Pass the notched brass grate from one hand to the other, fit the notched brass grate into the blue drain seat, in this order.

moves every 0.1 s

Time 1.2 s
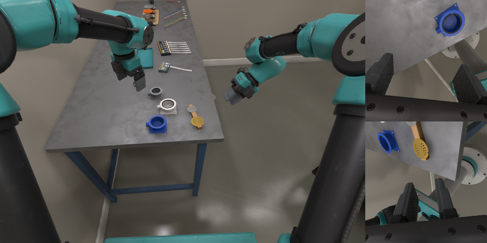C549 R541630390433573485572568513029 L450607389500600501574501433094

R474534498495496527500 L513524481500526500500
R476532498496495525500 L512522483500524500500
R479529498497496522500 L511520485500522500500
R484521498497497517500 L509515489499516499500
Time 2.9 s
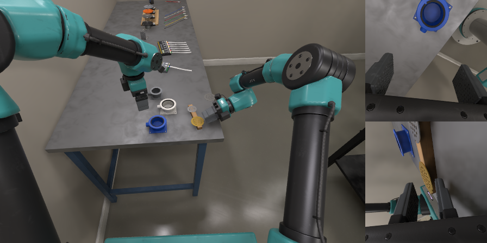C549 R520655389411538474536592511029 L457618380500600500540500408094

R487503497
R492502498
R496501499
hold
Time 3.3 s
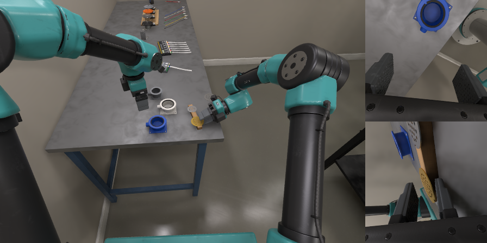C549 R516656388411538474537592511029 L457618380500600500540500408094

R500500499500500500471
hold
R500500500
hold
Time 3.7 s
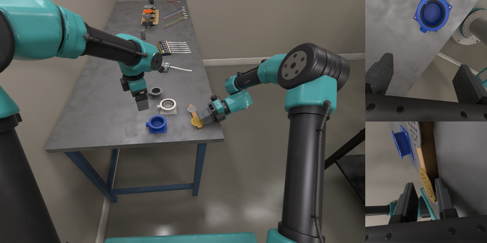C549 R516656388411538474537592511029 L457618380500600500540500408094

hold
hold
hold
hold
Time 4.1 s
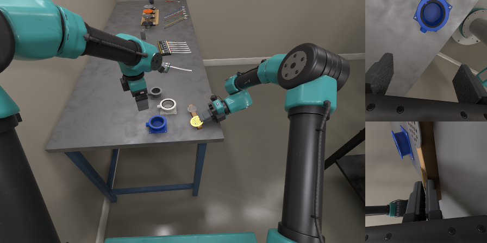C549 R516656388411538474537592511002 L457618380500600500540500408094

hold
hold
R500500500
R497494499
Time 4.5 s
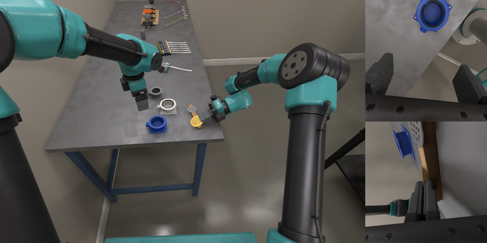C549 R516655388411538474536593511001 L457618380500600500540500408094

R494489498
R495491499
hold
hold
R500499500
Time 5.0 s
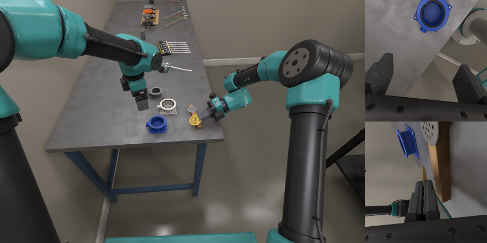C549 R514653387411538474537592511001 L457618380500600500540500408094

R500492500
R499482500
R493470499499499502500
R484462498499499504500
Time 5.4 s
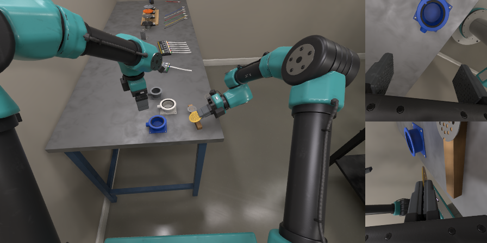C549 R513645387411537474536593510001 L457618380500600500540500408094

R468469496498498506500
R455482495497497509500
R449489494496496511500
R447489493496496511500
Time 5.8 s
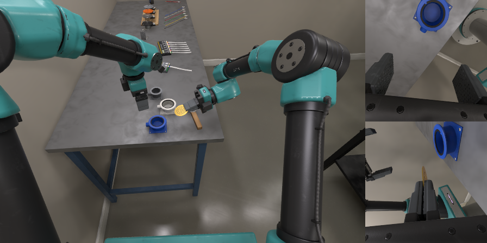C549 R496635385408525469524597508001 L457618380500600500540500408094

R447490493496496511500
R448490494496496511500 L500501500500500500480
R449490494496497511500 L501507499
R452491494497497510500 L502513498
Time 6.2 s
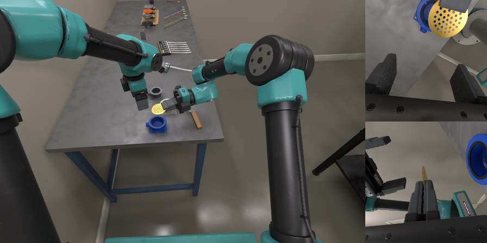C549 R473630382408509462508600503001 L457619380500600500540500408081

R464493495497498508500 L502516497
R478495497498499505500 L502514497
R489498499499499503500 L502509498
hold
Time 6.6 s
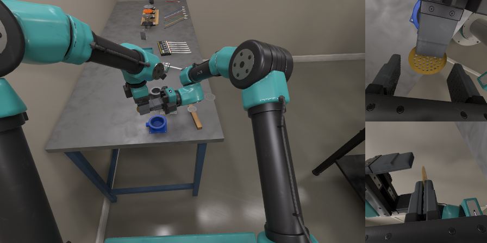C549 R461628380409500460500600500001 L458625379500600500540500408074

hold
R500500500
L500500501
L502503502
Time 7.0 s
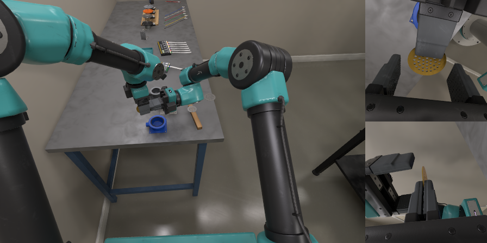C549 R461628380409500460500600500001 L458625379500600500540500408074

L505507502500500500496
L504509501
L502508500
L500505500
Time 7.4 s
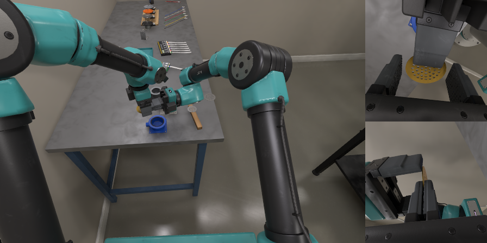C549 R461628380409500460500600500001 L459628379500600500540500408070

hold
hold
L500499501500500500496
hold
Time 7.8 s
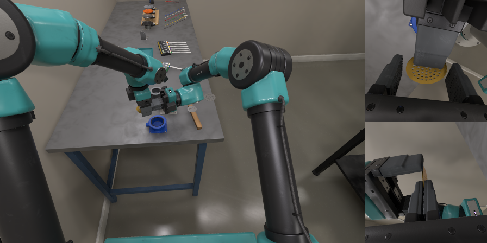C549 R461628380409500460500600500001 L459628380500600500540500408066

L500500500
L500500499500500500496
L500500500
L500500500500500500496
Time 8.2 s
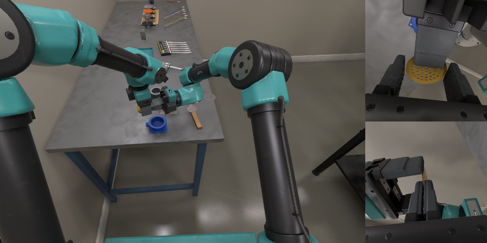C549 R461628380409500460500600500001 L459628380500600500540500408060

hold
L500500500500500500496
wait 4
R500500500500500500515
hold
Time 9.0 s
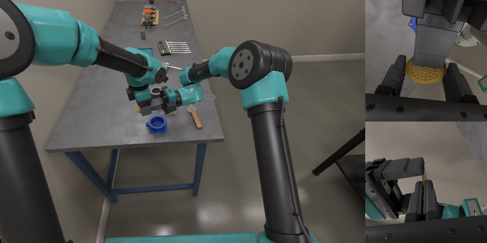C549 R461628380409500460500600500001 L459628379500600500540500408059

hold
hold
hold
hold
R504500502500500500534
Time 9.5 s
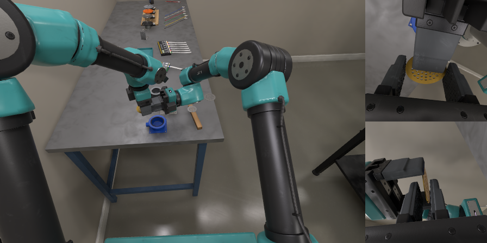C549 R461628380409500460500600500016 L459629379500600500540500408059

R511500505
R524500509 L501501500500498500500
R537499513 L501502501500496500500
R547496513500500500540 L503505502500491500500
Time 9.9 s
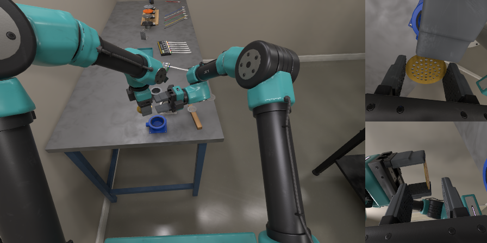C549 R471628384408500460500600500050 L459629380500600500543500410059

R551493508500500500540 L504508502500486500500
R552492503500500500536 L506511502500480500500
R552491501 L508514503500474500500
R551490501 L509516504500471501500
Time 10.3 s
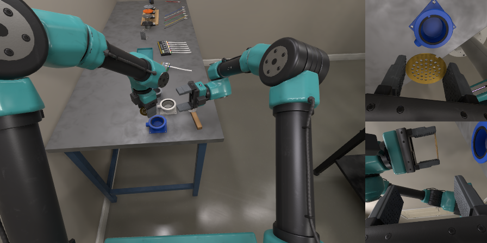C549 R494625387408500460500600500085 L462634381500600500568500426059

R550490500 L509517504500471501500
R542492500 L509517504501470500500
R530494500 L509516504501469500500
R516497500 L508516504500472500500
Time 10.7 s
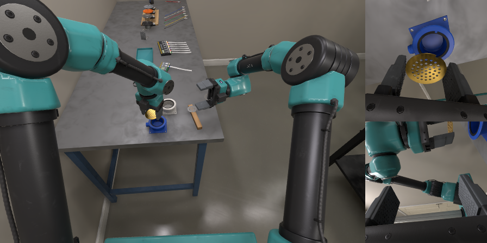C549 R512621387408500460500600500094 L466641383499600500593501464059

R507499500 L508514503500474500500
L506514502500479500500
L505515502500485500500
L503515501500491499500
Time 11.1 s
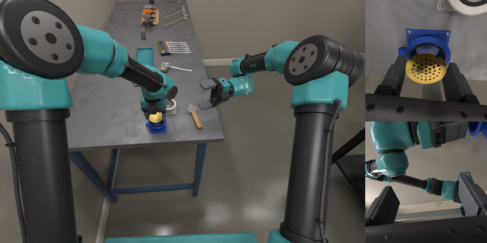C549 R514621387408500460500600500094 L469648384499600500600501495059

L501514500500496499500
L500510500
R500500500
hold
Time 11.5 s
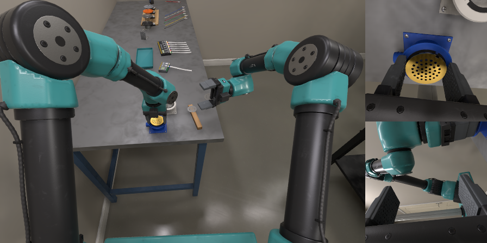C549 R514621387408500460500600500094 L469652384500600500600500499059

hold
L500502501
L500503501500499501500
L500503500
L500503500
